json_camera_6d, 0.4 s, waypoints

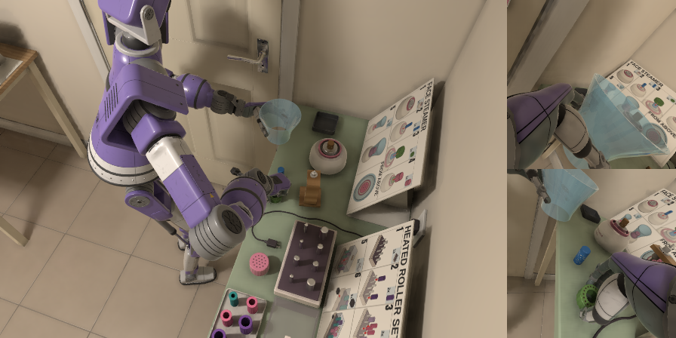R 69 86 1320, 1 57 82, 78 -52 35, 36, tips 15 22 125, 24 73 126, 6 73 125, -10 43 56. L 85 -155 1434, 62 76 -20, -77 53 -35, 92, tips 13 8 124, 21 -102 125, 4 -96 126, -12 -95 121. Base. Camera 1156, -2 -57 -82
{"right": {"position": [0.069, 0.086, 1.320], "rotation": [-0.624, -0.638, 0.451, 0.781, -0.520, 0.346], "gripper": 0.036, "thumb": [0.015, 0.022, 0.125], "index": [0.024, 0.073, 0.126], "middle": [0.006, 0.073, 0.125], "ring": [-0.010, 0.043, 0.056]}, "left": {"position": [0.085, -0.155, 1.434], "rotation": [0.159, -0.372, -0.915, -0.770, 0.533, -0.351], "gripper": 0.092, "thumb": [0.013, 0.008, 0.124], "index": [0.021, -0.102, 0.125], "middle": [0.004, -0.096, 0.126], "ring": [-0.012, -0.095, 0.121]}, "base": [0.000, 0.000, 0.000]}

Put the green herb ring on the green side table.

{"right": {"position": [0.070, 0.089, 1.324], "rotation": [-0.624, -0.638, 0.452, 0.781, -0.520, 0.344], "gripper": 0.047, "thumb": [0.015, 0.016, 0.124], "index": [0.024, 0.079, 0.126], "middle": [0.006, 0.079, 0.125], "ring": [-0.010, 0.042, 0.058]}, "left": {"position": [0.085, -0.155, 1.434], "rotation": [0.159, -0.372, -0.915, -0.770, 0.533, -0.350], "gripper": 0.077, "thumb": [0.016, -0.011, 0.127], "index": [0.020, -0.091, 0.128], "middle": [0.004, -0.092, 0.126], "ring": [-0.012, -0.095, 0.121]}, "base": [0.000, 0.000, 0.000]}
